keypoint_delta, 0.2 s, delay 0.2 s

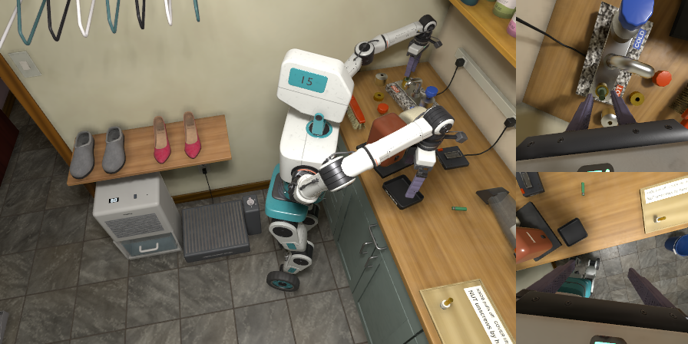R 448 963 683, 0 100 0, -23 0 -97, 128. L 711 1176 1483, 0 100 0, -69 0 -73, 43. Base. Camera 1310, -4 80 60, 100 5 0

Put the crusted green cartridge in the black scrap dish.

R500500500 L500528500500499500500500500 B500500500
